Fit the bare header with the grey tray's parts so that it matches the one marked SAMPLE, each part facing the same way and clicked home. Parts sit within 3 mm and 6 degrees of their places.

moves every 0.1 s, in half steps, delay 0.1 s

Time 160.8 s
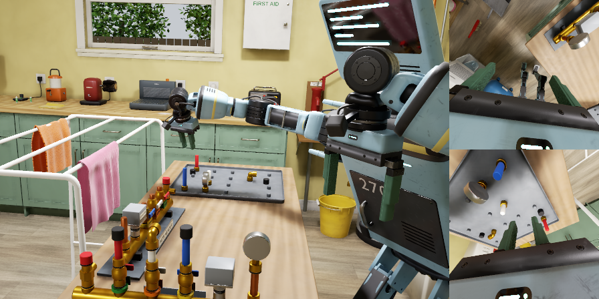C514 R465597644514594531410499543030e534555619 L553559403500600500451500587110e615539372

R507512568503462500500
R507512568501464498500
R507512568501464498500
R506514566503462500500
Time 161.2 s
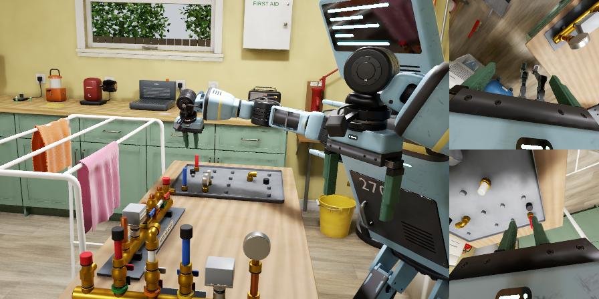C514 R467600659505594535401499516030e539557623 L553559403500600500451500587110e615539372

R507516568503462500500
R507518568503464500500
R506520566504464501500
R504524565504462501500
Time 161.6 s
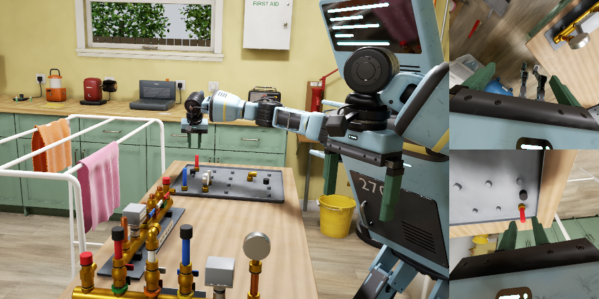C514 R468604674494593537401499488030e543558626 L553559403500600500451500587110e615539372

R507530565503464500500
R506534553502470501500
R502534537502478501500
R501526520500488500500
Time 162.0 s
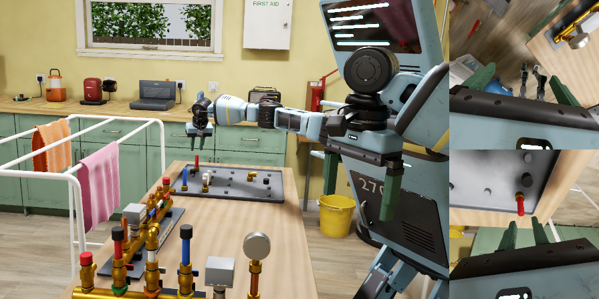C514 R469611686486592536406499465030e543559626 L553559403500600500451500587110e615539372

R500512506500496500500
hold
hold
hold
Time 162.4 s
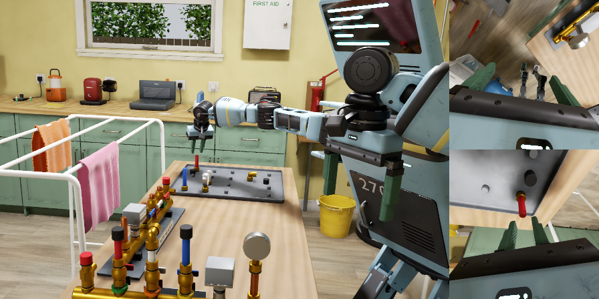C514 R469613686485592536407499464030e543559626 L553559403500600500451500587110e615539372

R500514500
R502530501
R502540501
R500542500
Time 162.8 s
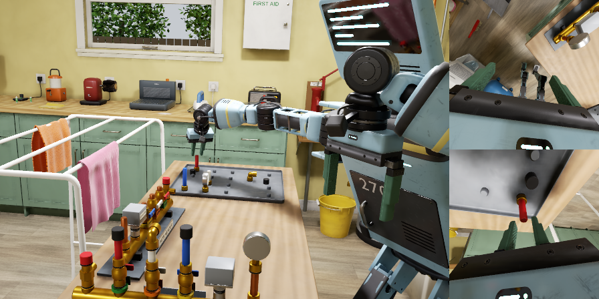C514 R469618686485592536407499464030e542560625 L553559403500600500451500587110e615539372

R500536500
R500526500
R500516500
R500508500
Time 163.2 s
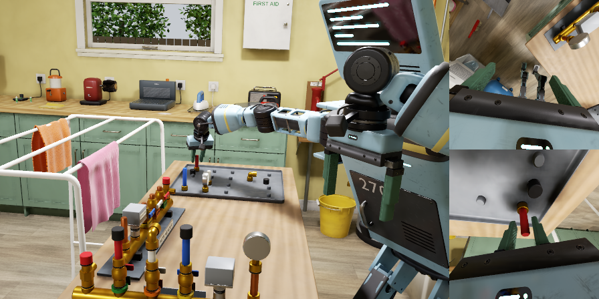C514 R469625686485592536407499464030e541561624 L553559403500600500451500587110e615539372

hold
hold
R500500500500500500476
hold
hold
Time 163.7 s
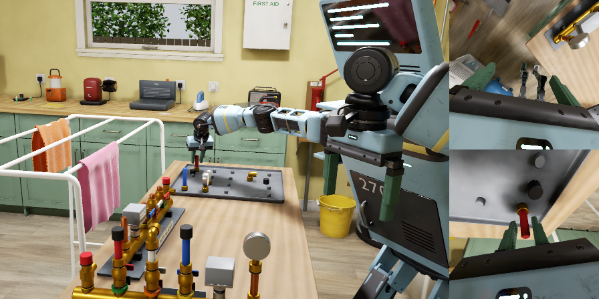C514 R469625686485592536407499464016e541561624 L553559403500600500451500587110e615539372

hold
R502498501
R500488500
R500476500
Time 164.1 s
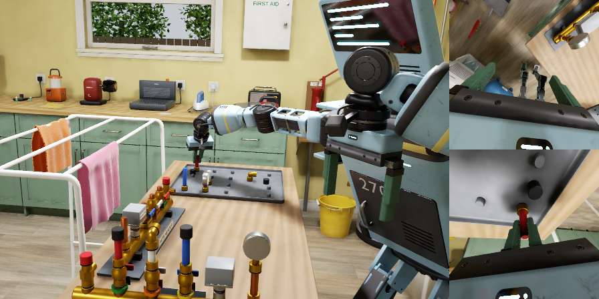C514 R469624686485592536407499464015e541560624 L553559403500600500451500587110e615539372

R500464500
R500456500
R498462499
R500472500
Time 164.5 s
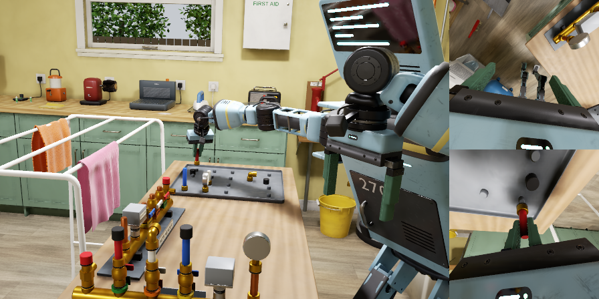C514 R469616686485592536407499464015e543559625 L553559403500600500451500587110e615539372

R500486500
hold
R500500500
hold
R500496500
R499484492500498500500
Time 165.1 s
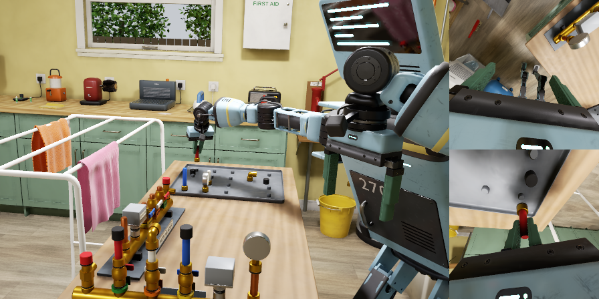C514 R469614686485592536407499464015e543559626 L553559403500600500451500587110e615539372

R497468479500496500500
R493456457500492500500
R489452434500486500500
R486456419500482500500
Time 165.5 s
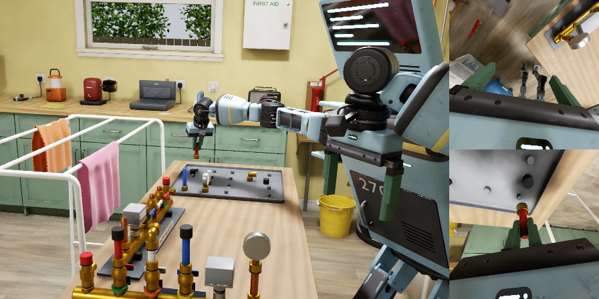C514 R468606679483592535409499459015e549558629 L553559403500600500451500587110e615539372

R486462410500482500500
R484466406498480499500
R485470405498480499500
R485474402498480499500e500506503
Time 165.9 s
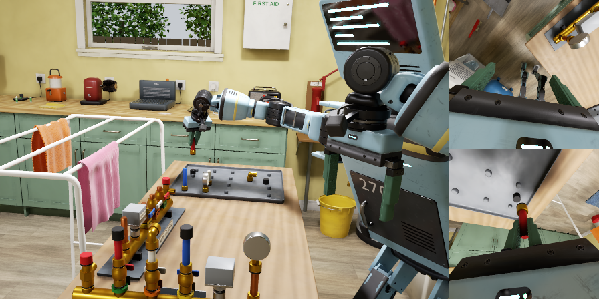C514 R465597660478592533416499446015e554558631 L553559403500600500451500587110e615539372

R485476402498478499500
R482478402498478499500
R484480400500478500500
R484482400500478500500
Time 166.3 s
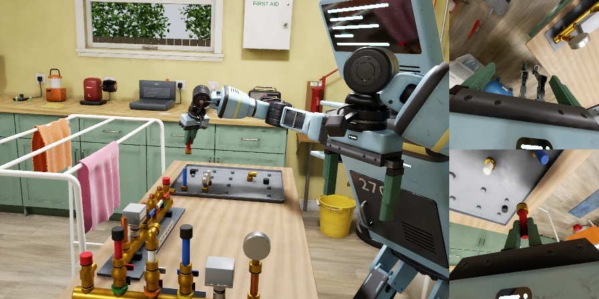C514 R462592638473592529425499433015e552558630 L553559403500600500451500587110e615539372

R485482402498480499500
R485484402498480499500
R484484400500478500500
R485486399500478500500
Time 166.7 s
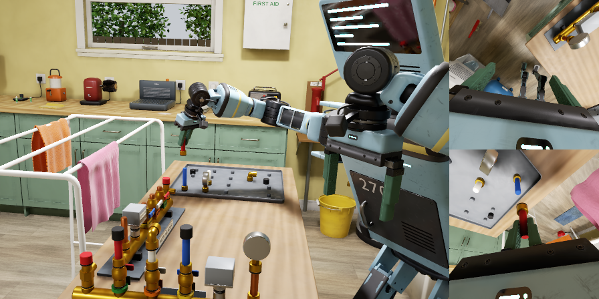C514 R459588616469592524437499422015e546557627 L553559403500600500451500587110e615539372

R487488400500478500500
R485488402500478500500
R484490400498480499500
R485492399498480499500
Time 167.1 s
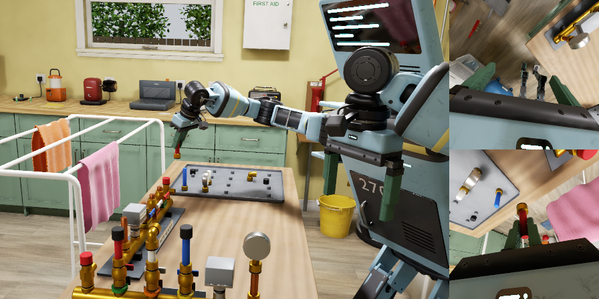C514 R456585594465592519451500413015e537556621 L553559403500600500451500587110e615539372

R485494399499478502500e458490469
R487496400499478502500e459486464 Le502496501
R487500400500478500500
R487504400500478500500
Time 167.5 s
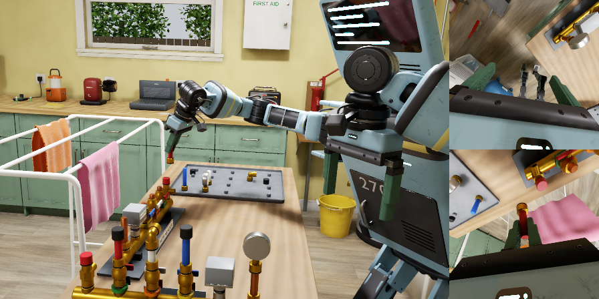C514 R453584572463592513466499406015e528553613 L553559403500600500451500587110e615538372

R485508402500478500500
R487518412500482500500
R490524427500484500500
R493528451499488502500
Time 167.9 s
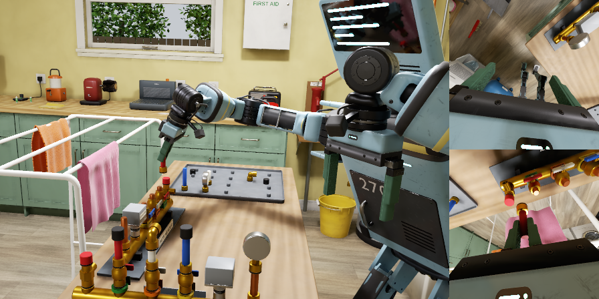C514 R450587551461592508480500402015e520553603 L553559403500600500451500587110e615538372

R497530473499494502500
R499518489
R500506497
hold
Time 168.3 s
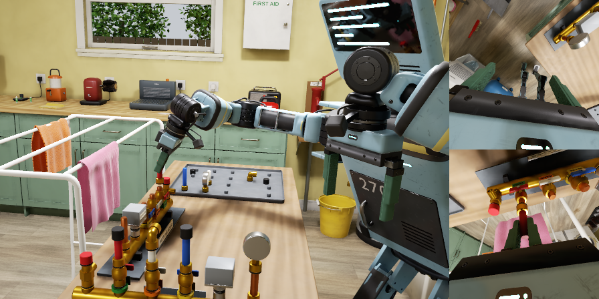C514 R449592546461592505485499401015e519555602 L553559403500600500451500587110e615538372

hold
R500504500
R500510500500500503500
R500514500
R500514500
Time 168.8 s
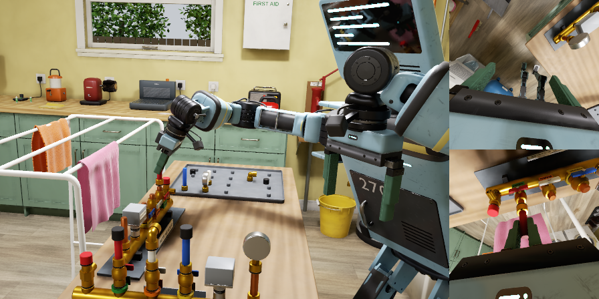C514 R449593545459591505485499401015e519555602 L553559403500600500451500587110e615538372

R500518500
R500520500
R500520500
R500518500
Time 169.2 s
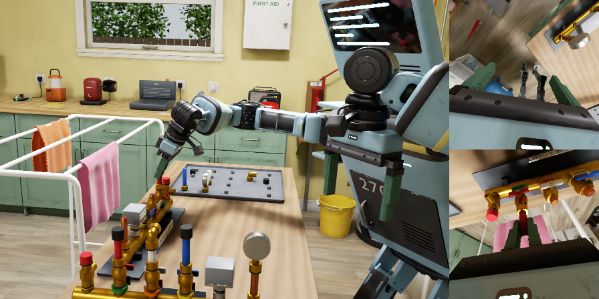C514 R449597545459591505485499401015e519556603 L553559403500600500451500587110e615538372

R500520500
R500524500
R498524499
R498522499
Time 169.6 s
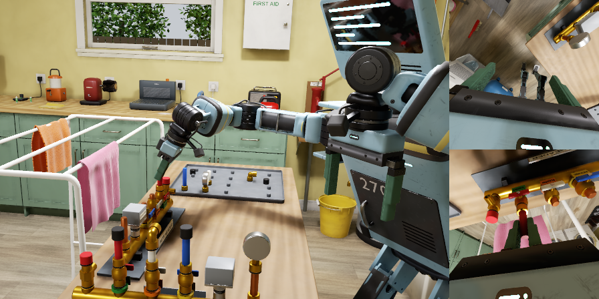C514 R449598545459591506484499401015e519557603 L554559403500600500451499587110e615538372

R498514499
R497506500
R498500499e500492500
R498498499
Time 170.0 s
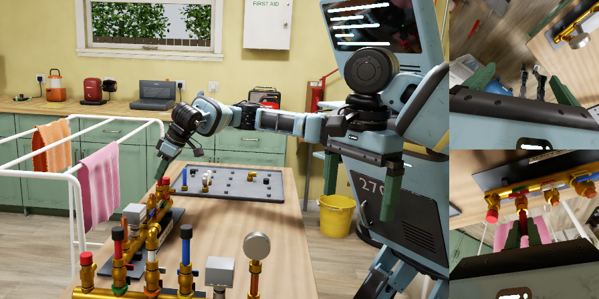C514 R449598545460591506484499401015e519556603 L553559403500600500451500587110e615538372

R498496499
hold
hold
R500496500499500502511
hold
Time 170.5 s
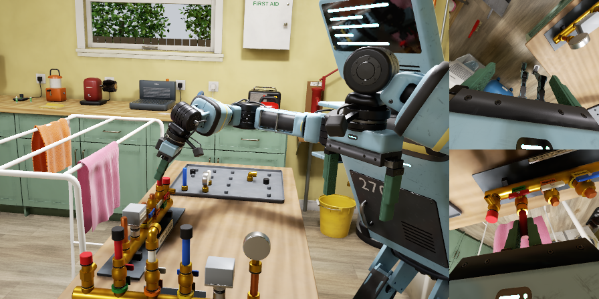C514 R449597545460591505485499401020e519555603 L553559403500600500451500587110e615538372

hold
hold
R500492500
R500472500
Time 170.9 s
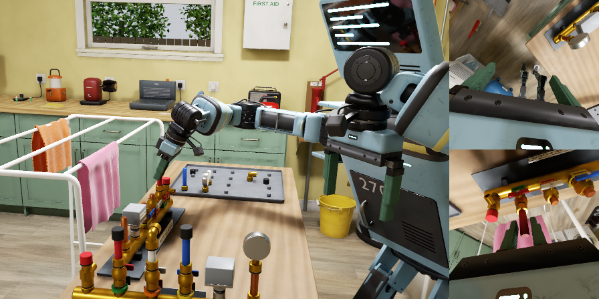C514 R449596546459591505484499401026e519555603 L553559403500600500451500587110e615538372

R500454500
R502442501
R507450519500504497500
R516470546500510494500
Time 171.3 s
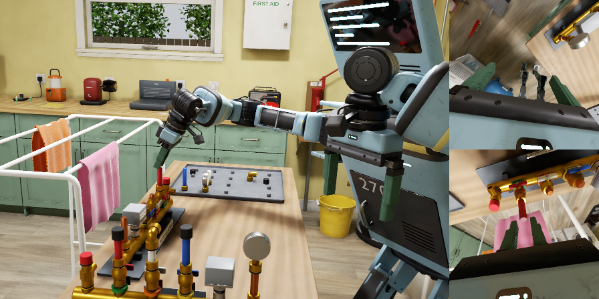C514 R450585547460592505484499401026e519553603 L553559403500600500451500587110e615538372

R526490571499514492505
R532502584498518490500
R534512591496520489500
R536518593496518489500
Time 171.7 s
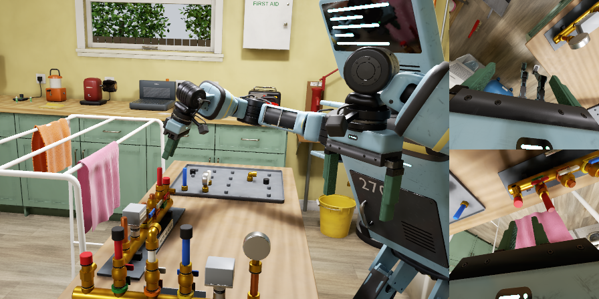C514 R456585565468594509471499404031e527554612 L553559403500600500451500587110e615538372

R535520590496518489500
R535522590496520489500
R535524590496520489500
R535526590496518489500
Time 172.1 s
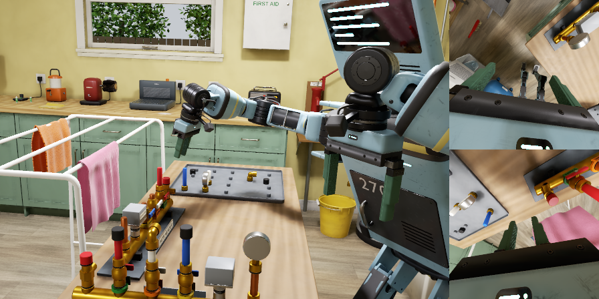C514 R464590585477597510457499410031e538556622 L553559403500600500451500587110e615538372

R534528589494518489500
R534530589494518489500
R534530589495520490500e547512525 Le501500498
R532532587495518490500
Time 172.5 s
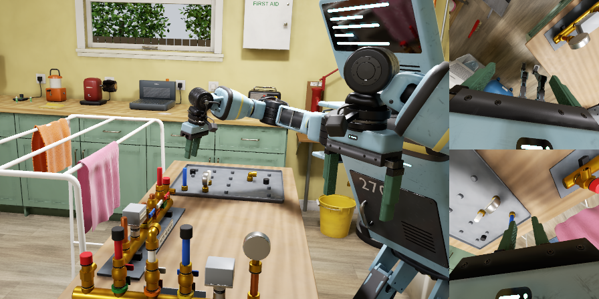C514 R472596605486599508445499417031e550557629 L553559403500600500451500587110e616538372

R534532586494518492500
R534536586494518492500
R532538584494518492500
R532540582494518492500e532508512
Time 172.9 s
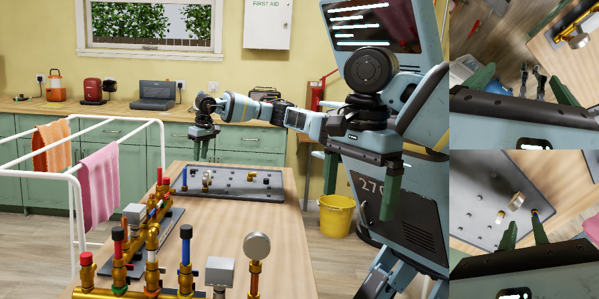C514 R479604624493600504434498425031e559558633 L553559403500600500451500587110e616538372

R530542575494516492500e525510508
R526542568495514493500
R519540551495512496500
R513536533497508497500
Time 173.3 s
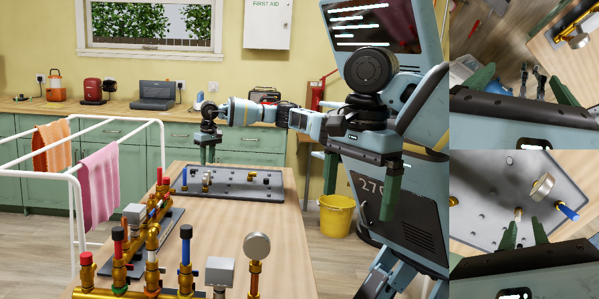C514 R484614638498600500426499433031e563560635 L553559403500600500451500587110e615538372

R507526517
hold
hold
hold
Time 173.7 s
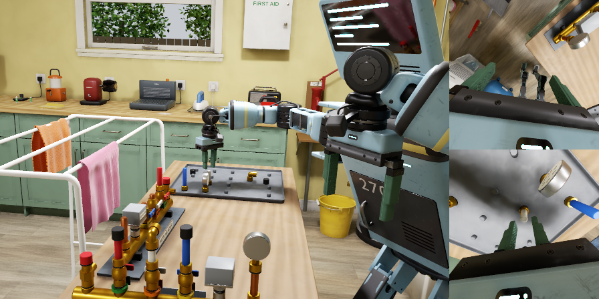C514 R485617640499600500425499434031e563560635 L553559403500600500451500587110e615538372

hold
R500516500
R498532499
R500542497
R501544498
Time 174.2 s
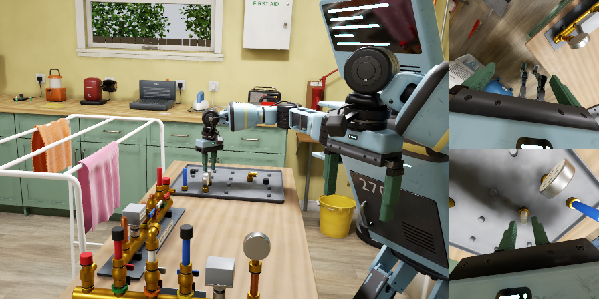C514 R485622640499600500425499434031e562560634 L553559403500600500451500587110e615538372

R502540501
R500530500e497508500
R500518500
hold
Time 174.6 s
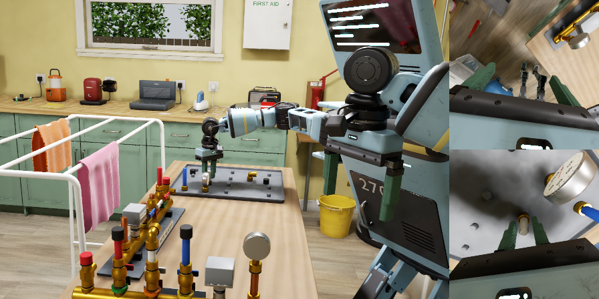C514 R485629640499600500425499434031e562561634 L553559403500600500451500587110e615538372

R500502500
R500500500500500500476
hold
hold
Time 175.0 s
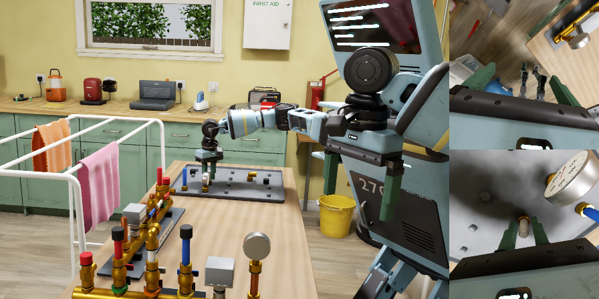C514 R485630640499600500425499434017e562561634 L553559403500600500451500587110e615538372

hold
R500498500
R500490500
R500478500
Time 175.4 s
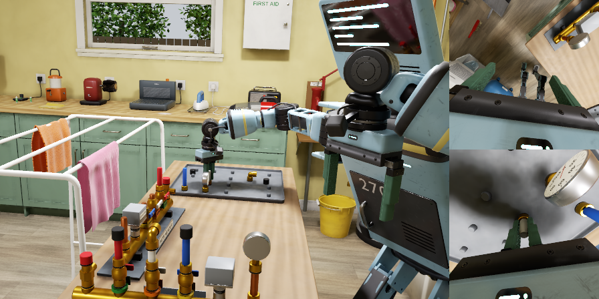C514 R485629640499600500425499434015e562561634 L553559403500600500451500587110e615538372

R500464500
R500456500
R500460500
R500472500
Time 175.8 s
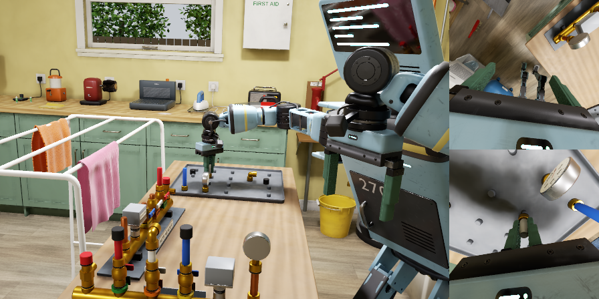C514 R485620640498600500425499434015e563560635 L553559403500600500451500587110e615538372

R500486500
hold
hold
R497480492
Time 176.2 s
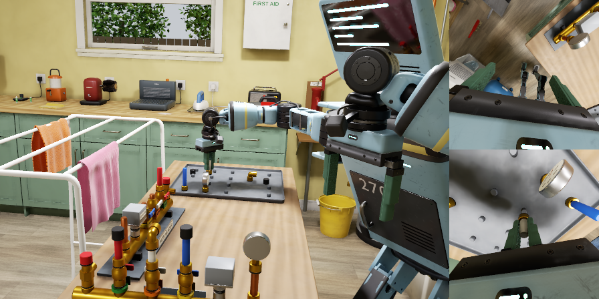C514 R485619640499600500425499434015e563559635 L553559403500600500451500587110e615538372

R493458481500498500500e493504499
R486444461500494500500
R479438442500490500500
R474438427500486500500
